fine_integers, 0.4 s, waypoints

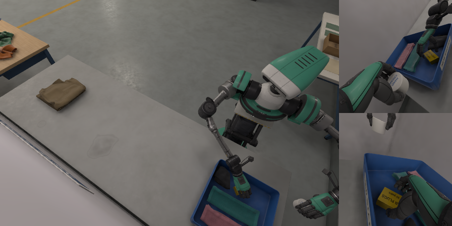R 558 81 56, -9 30 -95, 69 70 15, 64, tips 15 8 125, 21 86 125, 4 86 125, -13 87 122, -28 89 109. L 551 325 204, 14 -10 -98, -78 60 -17, 51, tips 15 -16 125, 21 -82 126, 4 -81 125, -12 -76 122, -27 -78 109. Base. Camera 999 -255 1161, -52 -24 -82, -48 87 5
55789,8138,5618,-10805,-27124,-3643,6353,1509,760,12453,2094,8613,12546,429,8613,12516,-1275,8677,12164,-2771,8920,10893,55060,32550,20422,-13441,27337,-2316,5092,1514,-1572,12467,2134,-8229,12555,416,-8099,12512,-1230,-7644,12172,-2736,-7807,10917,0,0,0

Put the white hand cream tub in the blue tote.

55455,7559,11196,-10933,-27096,-3657,6373,1513,729,12452,2087,8557,12545,432,8556,12521,-1267,8621,12165,-2764,8915,10895,55055,32301,20437,-13423,27345,-2319,3596,1649,-3271,12172,2073,-7071,12450,367,-7559,12423,-1235,-7708,12167,-2737,-7791,10918,17,-2,-2
